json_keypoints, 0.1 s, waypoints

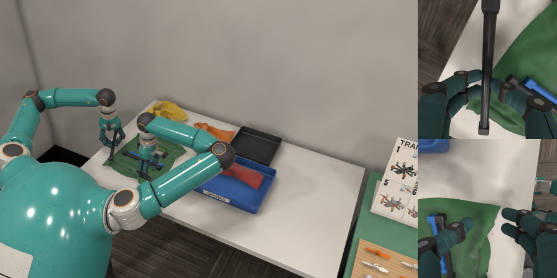R 385 -125 79, -1 0 -100, -100 1 1, 36, tips 0 -27 145, 12 27 147, -12 26 147. L 484 114 54, 3 0 -100, 47 -88 1, 8, tips 0 12 145, 12 -14 146, -12 -14 146. Base. Camera -546 -745 1163, 71 29 -64, 42 -91 5
{"right": {"points": [386.7, -124.6, 198.7, 413.6, -125.4, 78.4, 357.1, -124.9, 79.0], "thumb": [0.0, -27.2, 145.5], "index": [11.5, 26.6, 146.8], "middle": [-11.5, 26.2, 146.5]}, "left": {"points": [480.4, 113.9, 173.8, 490.6, 101.6, 54.0, 477.5, 126.3, 53.6], "thumb": [0.0, 11.5, 145.0], "index": [11.5, -13.5, 146.1], "middle": [-11.5, -13.5, 146.2]}, "base": [0.0, 0.0, 0.000]}

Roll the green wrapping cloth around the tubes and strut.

{"right": {"points": [385.8, -124.1, 198.8, 413.4, -125.2, 78.7, 357.0, -125.0, 78.9], "thumb": [0.0, -27.6, 145.2], "index": [11.5, 26.3, 146.7], "middle": [-11.5, 27.0, 147.1]}, "left": {"points": [474.0, 91.2, 174.2, 486.1, 83.1, 54.6, 473.1, 98.3, 54.0], "thumb": [0.0, -2.9, 138.0], "index": [11.5, -2.6, 141.5], "middle": [-11.5, -1.6, 141.4]}, "base": [0.0, -0.2, 0.000]}
